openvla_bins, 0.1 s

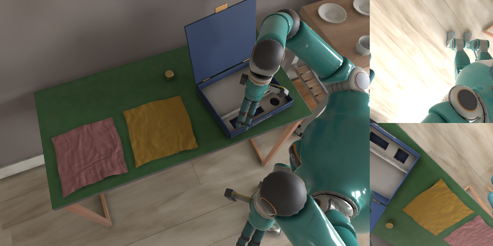R 198 -54 863, 2 44 90, -37 83 -40, 126, tips 0 -75 146, 12 74 147, -12 74 147. L 163 218 664, 2 45 89, 37 -83 41, 126, tips 0 75 145, 12 -74 147, -12 -74 147. Base. Camera 1151, -2 -44 -90

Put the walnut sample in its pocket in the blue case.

132 120 134 128 129 130 235 128 133 128 128 123 128 128 123 128 128 128 128 128 128 128 255 128 128 128 128 128 128 128 128 128 128 128 128
